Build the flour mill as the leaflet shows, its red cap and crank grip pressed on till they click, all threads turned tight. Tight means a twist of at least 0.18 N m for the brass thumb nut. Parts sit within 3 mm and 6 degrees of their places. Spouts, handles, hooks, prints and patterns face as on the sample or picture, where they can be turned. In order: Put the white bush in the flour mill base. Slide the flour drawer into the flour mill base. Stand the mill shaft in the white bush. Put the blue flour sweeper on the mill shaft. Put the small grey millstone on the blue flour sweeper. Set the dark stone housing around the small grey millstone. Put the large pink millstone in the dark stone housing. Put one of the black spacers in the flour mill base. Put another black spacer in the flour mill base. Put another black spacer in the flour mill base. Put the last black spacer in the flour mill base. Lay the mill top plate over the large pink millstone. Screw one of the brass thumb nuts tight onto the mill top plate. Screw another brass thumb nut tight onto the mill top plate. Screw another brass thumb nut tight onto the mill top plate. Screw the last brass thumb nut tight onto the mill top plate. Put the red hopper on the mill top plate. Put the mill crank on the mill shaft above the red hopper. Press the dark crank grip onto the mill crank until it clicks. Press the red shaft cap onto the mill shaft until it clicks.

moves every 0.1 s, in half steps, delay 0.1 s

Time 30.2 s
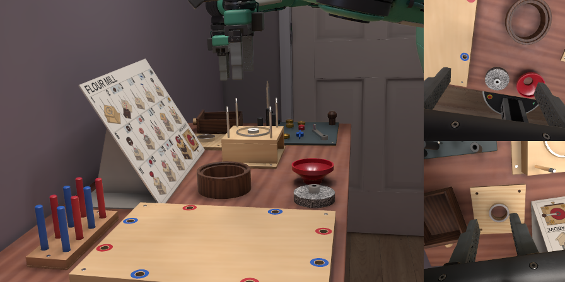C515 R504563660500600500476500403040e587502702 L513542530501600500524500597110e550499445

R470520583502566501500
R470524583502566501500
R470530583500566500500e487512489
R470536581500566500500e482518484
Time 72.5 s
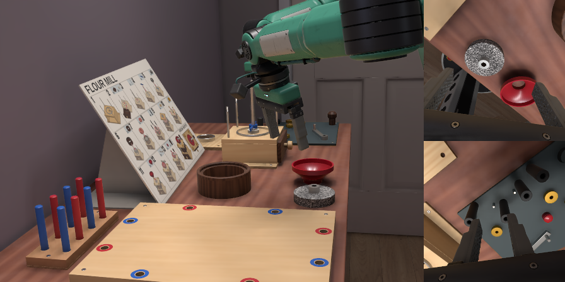C515 R535585673504600497562500579034e612512720 L537581530523597511457500590104e556513437

R517496578504450506500 L540566501508466490500
R511498554503464503500 L536558501508468490500
R506500533501478503500 L530548499507474492500
R503498514 L522534500504482495500
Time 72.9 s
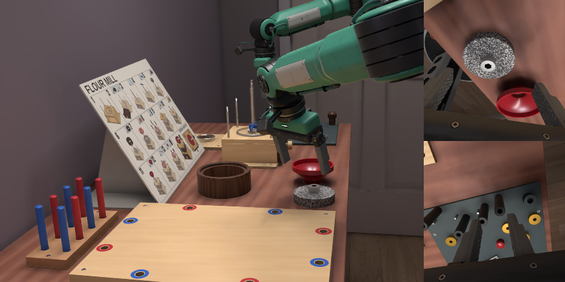C515 R538584690500600500530500595034e623512725 L545595530526594522436500577104e561519433

L513520499503488497500
R503498499 L506508500
hold
hold
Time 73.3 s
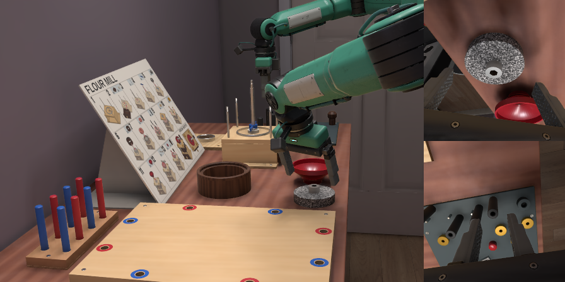C515 R539584692500600500526500597034e624512725 L548600530527593527428500570104e563521431

hold
R503498499500498500500
hold
L503496499
hold
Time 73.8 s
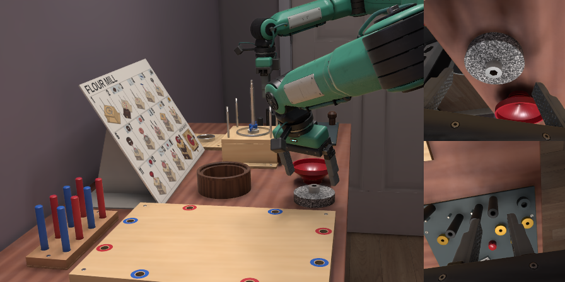C515 R539584691500600500525500597034e624512725 L548600530527593527429500570104e563521431

L503498499
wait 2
L504508500500504500500
L504520500500508500500
L504538500498512499500
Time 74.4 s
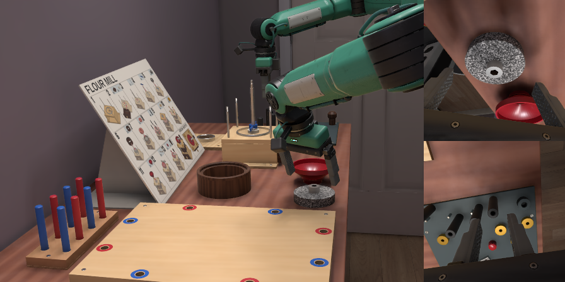C515 R539584691500600500525500597034e624512725 L549601530527593527429500571104e563521431

L504552501498512499500
L504548501500508500500e483516517
L503530499e489506511
L503514499
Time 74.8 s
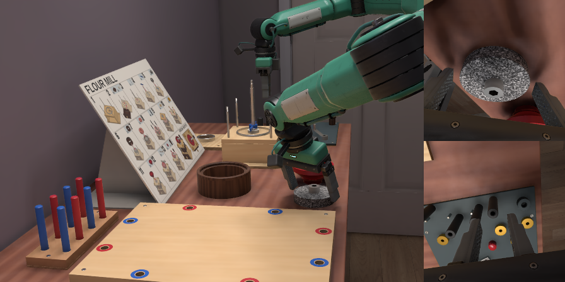C515 R539584691500600500525500597034e624512725 L549610530529593524435501576104e560525434

hold
hold
hold
L503498499500500500460
L503498499500500500460
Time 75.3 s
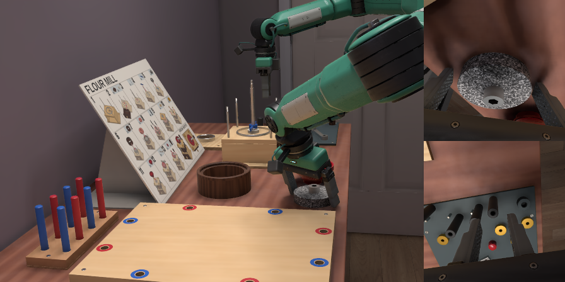C515 R539584691500600500525500597034e624512725 L549612530529593524435501576104e559525435

L503498499500500500460
L502500501500500500490
L502500501500500500490
L501500498500500500490
hold
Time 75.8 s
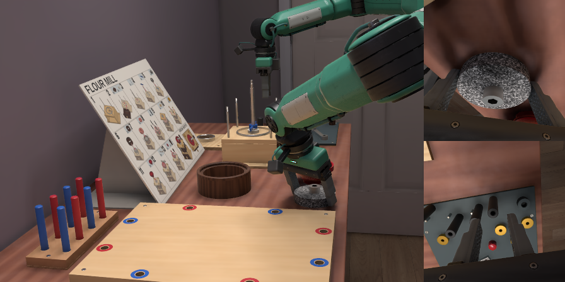C515 R539584691500600500525500597034e624512725 L549612530529593524435501576088e559525435

hold
hold
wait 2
L502488501
L502474501
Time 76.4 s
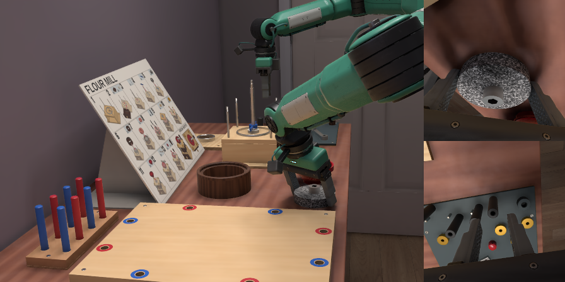C515 R539584691500600500525500597034e624512725 L549612530529593524435501576088e559525434

L502450501
L501426503
L498408510
L494400521500498500500
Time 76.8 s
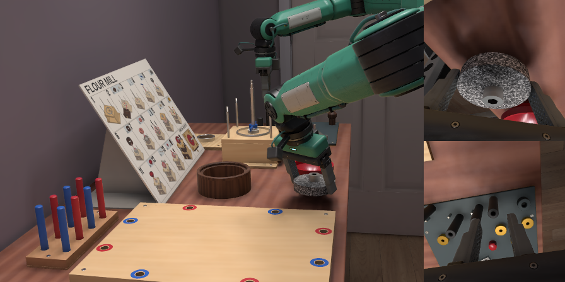C515 R539584691500600500525500597034e624512725 L549603530529593524435501576088e561522433

L488406541e472470523
L483412560500498500500e455470538
L478422573e442472554
L475430578502498501500e440476565
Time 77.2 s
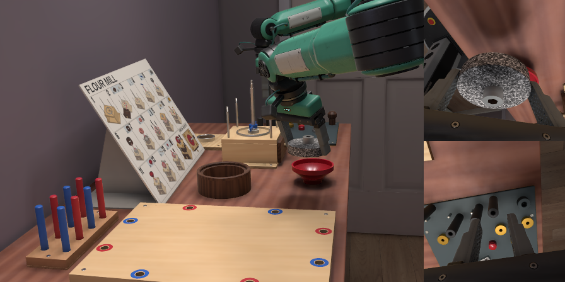C515 R539584691500600500525500597034e624512725 L547583538529593524434501575088e556516437

Re497500497 L476436583502496501500e440478571
L474440587e442476576
L473446590e443476585
L471450590500498500500e448476589
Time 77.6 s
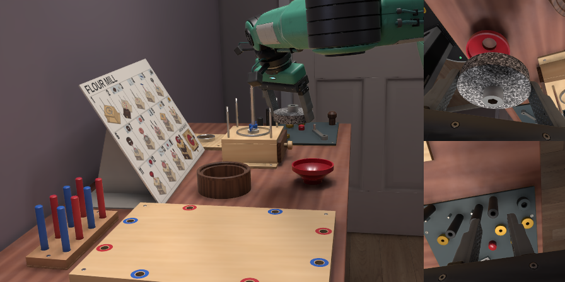C515 R539584691500600500525500597034e624512725 L541570556528593524433501574088e544510451

Re493494497 L472452592e451480590
L471456594502496501500e458480591
L471460594
L470464593
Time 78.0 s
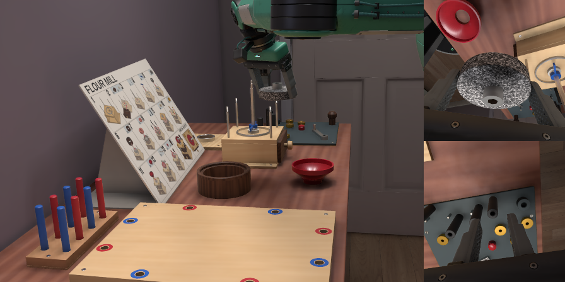C515 R538584692500600500525500597034e624511725 L535561576528593524432501573088e534505470

L469464595502498501500
L469468595502496501500
L471472594502496501500
L473478590e489490594
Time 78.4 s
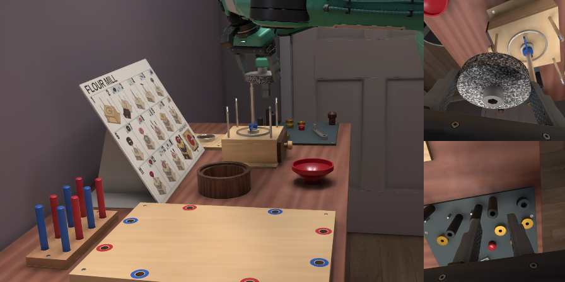C515 R539584692500600500525500597034e624512725 L528554597527593525430501572088e528503490

L477488575500498500500e494494581
L480498557499496502500e497502561
L488510530e499506536
L494514509502498501500
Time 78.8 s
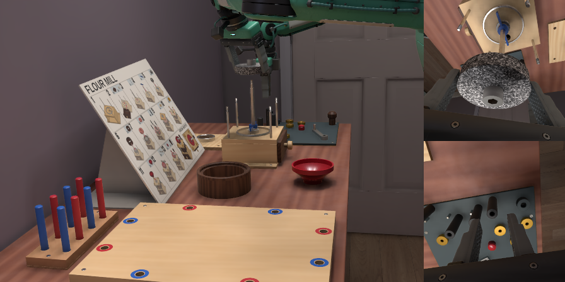C515 R539584692500600500525500597034e624512725 L523552614527593525429501570088e526501507

L499508497
hold
hold
hold
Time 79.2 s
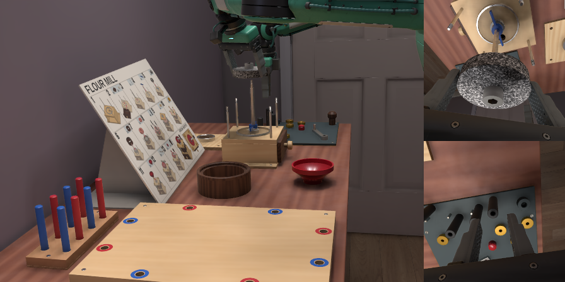C515 R539584691500600500525500597034e624512725 L522554615526593526428501570088e526502509

hold
hold
L502496494
hold
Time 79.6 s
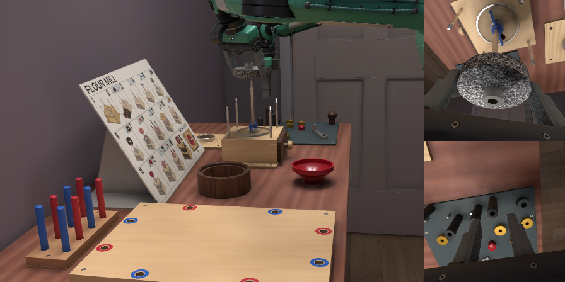C515 R539584692500600500525500597034e624512725 L522554615526593526428501570088e526502509

hold
hold
L504502500500502500500
L508508501
L509510499498502499500
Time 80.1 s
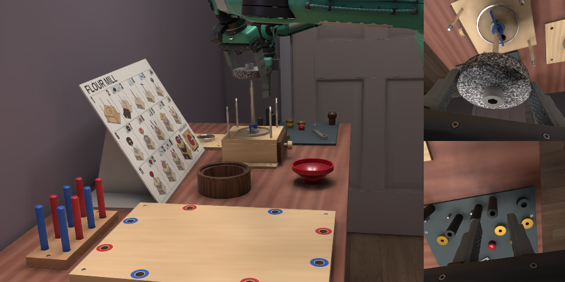C515 R539584692500600500525500597034e624512725 L522555615527593526429501570088e526502509

L507508498
L505514498500502500500
L503520497
L501520496
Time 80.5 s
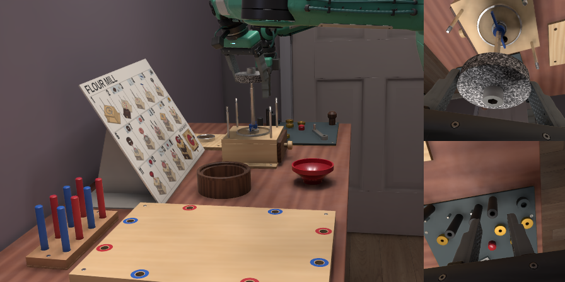C515 R539584692500600500525500597034e624512725 L523558616527593525430501571088e526504510

L501514496
L501506496
hold
hold
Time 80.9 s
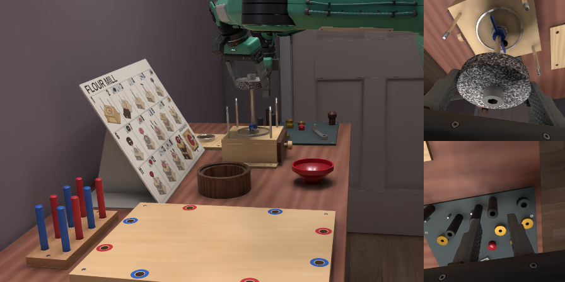C515 R539584692500600500525500597034e624512725 L523562616527593525430501571088e526506510

L501498498
L501502498
L503506497
L503506497
hold
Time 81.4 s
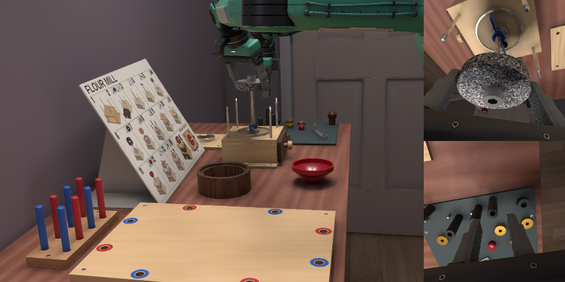C515 R539584692500600500525500597034e624512725 L523563616527593525430501571088e526507510

hold
hold
L501504496
L501518496
L501538496
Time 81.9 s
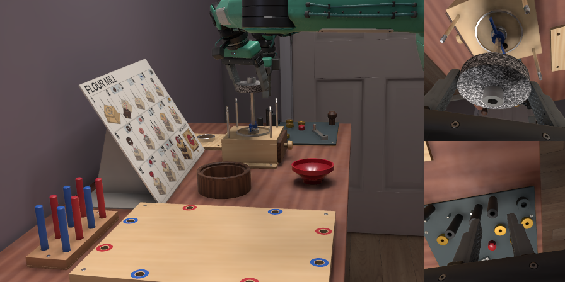C515 R539584692500600500525500597034e624512725 L523565616527593525430501571088e526507510

L501552498
L501562498
L503566497
L503562497
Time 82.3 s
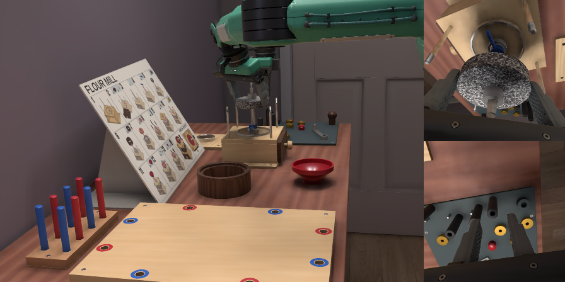C515 R539584692500600500525500597034e624512725 L523577616527593525430501571088e525513510

L501552498e502528507
L501536496e501520509
L501520496e501512503
Le500508504
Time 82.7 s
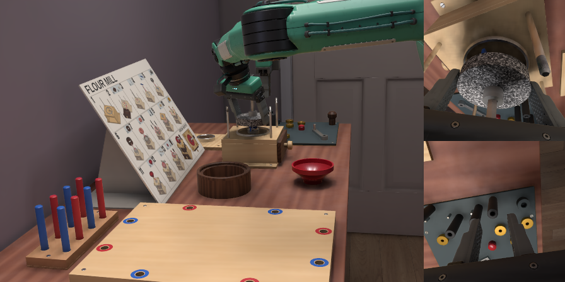C515 R539584692500600500525500597034e624511725 L523588616527593525430501571088e526519511

hold
hold
R501498498
L501500498500500500510
hold
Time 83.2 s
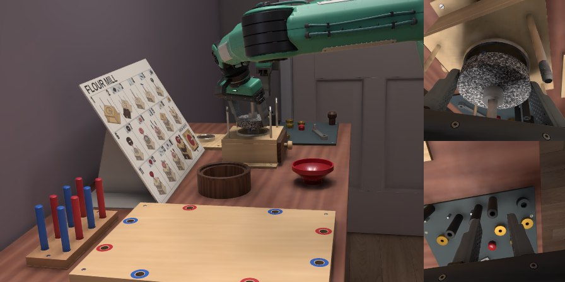C515 R539584692500600500525500597034e624511725 L523588616527593525430501571088e526520511

hold
L503498497
hold
hold
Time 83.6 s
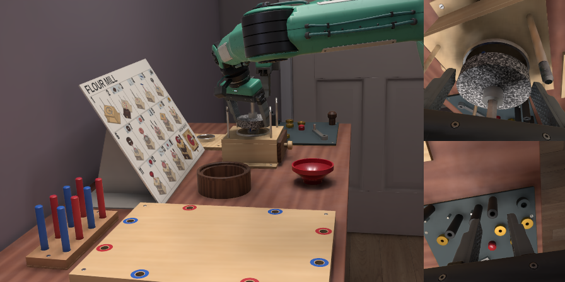C515 R539584692500600500525500597034e624511725 L523588616527593525430501571098e526520511

hold
L501488498
L501474498
L501450498
L501430496
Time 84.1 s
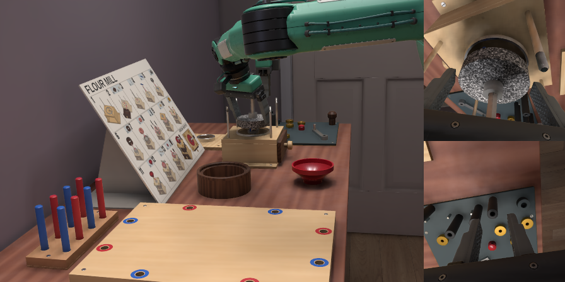C515 R539585692500600500525500597034e624511725 L523585616527593525430501571098e526519511

L500418494499504502500
L501424486497508503500
L496450460495518507500e501464481
L489486429492528510500e502480462
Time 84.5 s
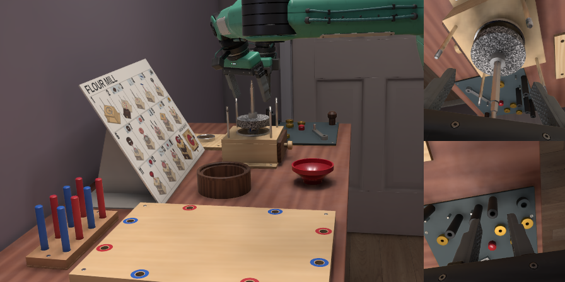C515 R539584692500600500525500597034e624511725 L523569614526594523433501574098e525511510

L484508404491532512500e503488449
L482516394491532512500
L481518389493530512500
L482524392493530512500
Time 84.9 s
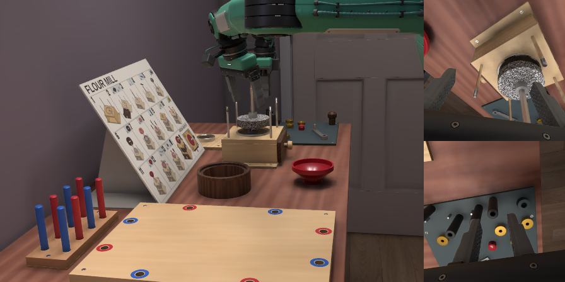C515 R538584692500600500525500597034e624512725 L519571594522597511451501587098e526507498

L482526392493528512500
L482530394495528513500
L481532396495528513500e521506425
L481534396495528513500e523502430
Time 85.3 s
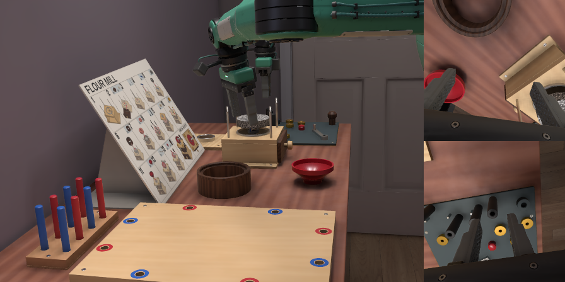C515 R539584692500600500525500597034e624512725 L515578572514599504471500596098e529508481

L482538398497526512500
L484540404497526512500
L485540412497524512500
L487534428498520510500
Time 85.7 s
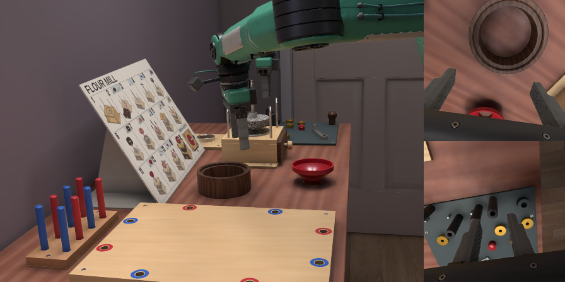C515 R539584692500600500525500597034e624512725 L511586551506600500490500600098e535510465

L492526450500514506500
L497516471499508504500
L498508488499504502500
L500502496
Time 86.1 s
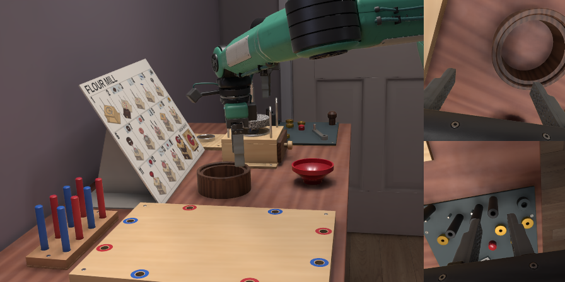C515 R539584691500600500525500597034e624512725 L509591542501600499499501600098e540512457

hold
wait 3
L502498501
L501498503
hold
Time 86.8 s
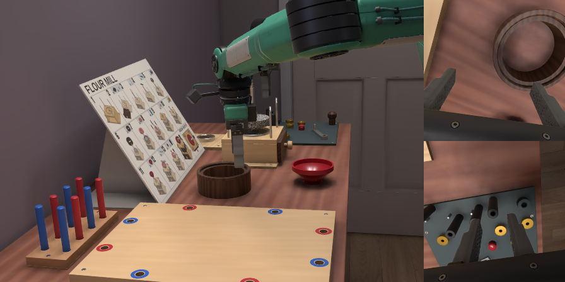C515 R539584692500600500525500597034e624512725 L509591541501600500500501600098e540512457

hold
hold
L497504497500500500460
L493508497500500500460
L489512496500500500460
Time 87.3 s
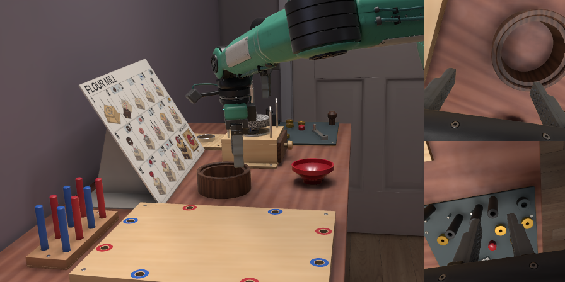C515 R539584692500600500525500597034e624512725 L508592542501600499500501600098e540513457

L486514497499500502460
L484514496499500502463
L484514496
L486514497
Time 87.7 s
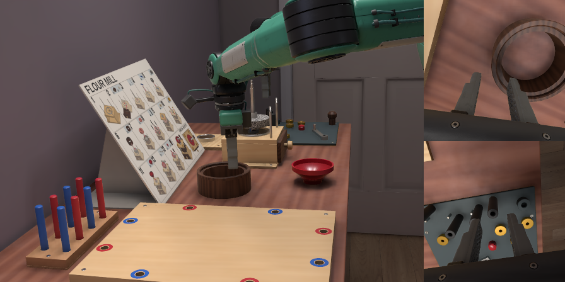C515 R539584692500600500525500597034e624512725 L505595541501600499500501600024e539514458

L486516497
L486518497e493504512
L489522496
L493520497
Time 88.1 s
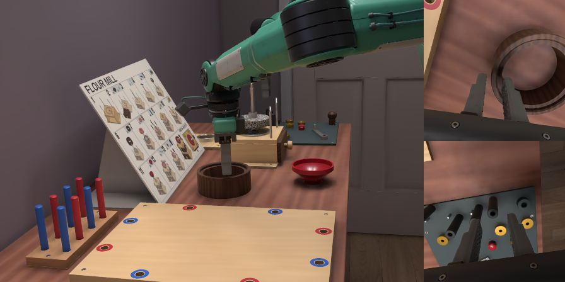C515 R539584692500600500525500597034e624512725 L502599541501600499500501600021e538515460

L498516499
L501508498
L501502498
hold
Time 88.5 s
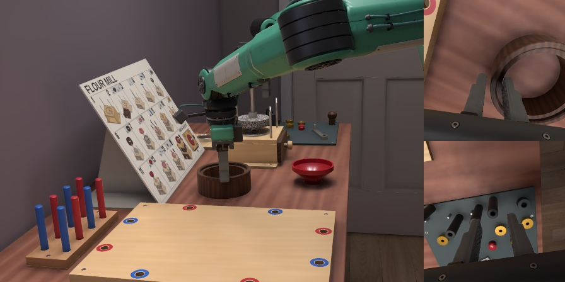C515 R539584692500600500525500597034e624512725 L500602541501600499500501600021e538517461

hold
L503498499500500500479
hold
hold
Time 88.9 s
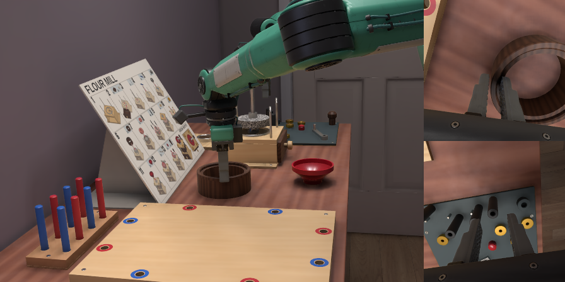C515 R539584692500600500525500597034e624512725 L500602541501600499500501600007e538517461

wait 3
L503488499
L503472499
L500446500
L502424501
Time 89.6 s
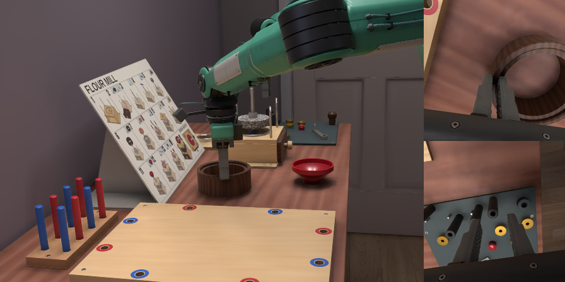C515 R538584692500600500525500597034e624512725 L500600540501600499500501600007e538516460

L504404506
L506396511e503454499
L511394526e495454513
L517398539e491456522
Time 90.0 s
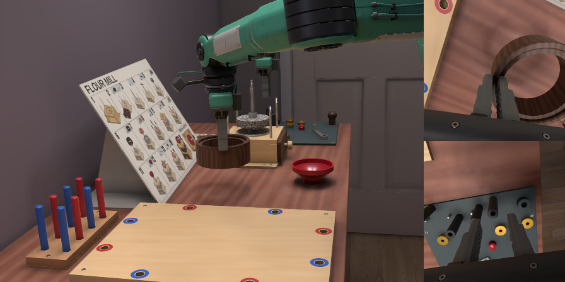C515 R539584691500600500525500597034e624512725 L501582542501600499500501600007e539508459

L522406554e486456535
L527414562
L529420574
L531430579
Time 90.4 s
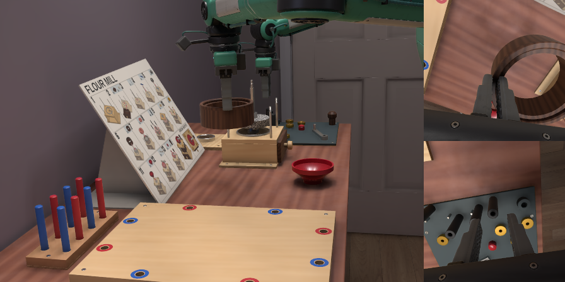C515 R539584692500600500525500597034e624512725 L505562552501600498500502600007e537498465

L533436584
L534444589
L537452592e482468583
L538460595e485470587
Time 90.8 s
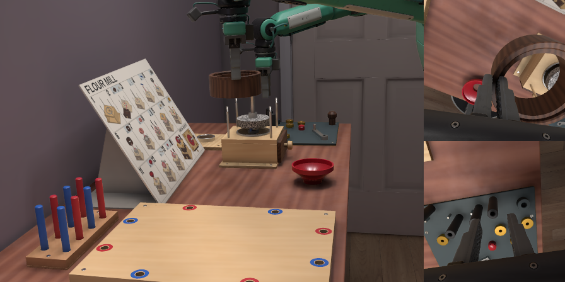C515 R539584692500600500525500597034e624512725 L511549570501600498500502600007e532492479

L538466595e487480587
L538474595e490486591
L533486584e494490581
L527500567e496500565
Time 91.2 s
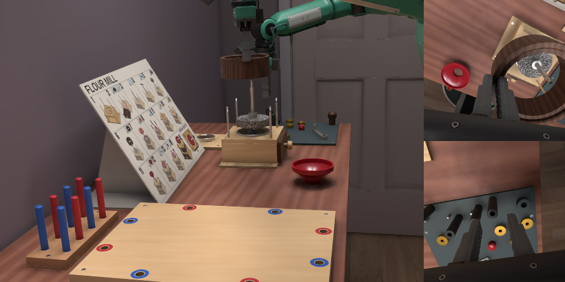C515 R539584692500600500525500597034e624512725 L519542591501600498500502600007e530486498

L518516542e496510543
L509534516e495520519
L504558501e491534507
L501578498e490542505
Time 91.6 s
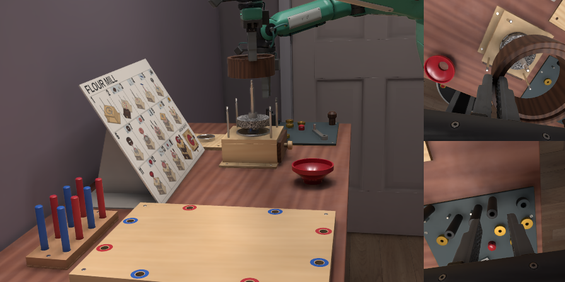C515 R539585692500600500525500597034e624512725 L523545601501600498500502600007e529487508

L501582498e490542503
L503576497
L503554497
L503534497
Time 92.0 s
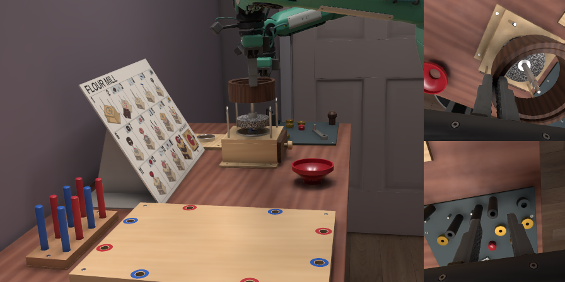C515 R538584692500600500525500597034e624511725 L523562601501600498500502600007e527495509

L501514498
L501502498
hold
hold
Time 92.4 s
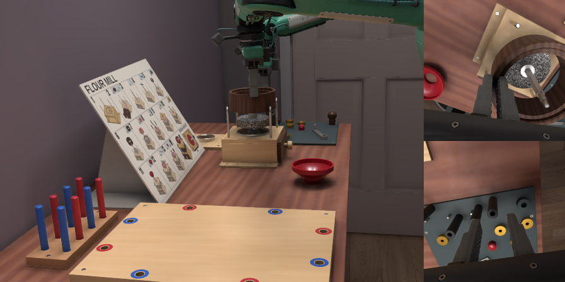C515 R539584692500600500525500597034e624511725 L523567601501600498500502600007e527498509

hold
hold
L501496496
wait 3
L501506496502500501500
L501518496
L501534496504500500500
